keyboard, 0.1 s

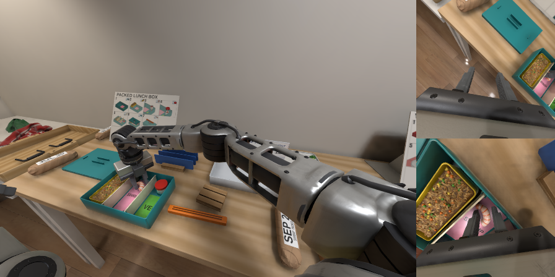R -260 413 380, -5 100 4, 72 0 69, 27. L -520 282 224, -16 84 52, 96 0 30, 49. Base. Camera 1292, 0 49 87, 100 0 0

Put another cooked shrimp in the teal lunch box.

R> r11
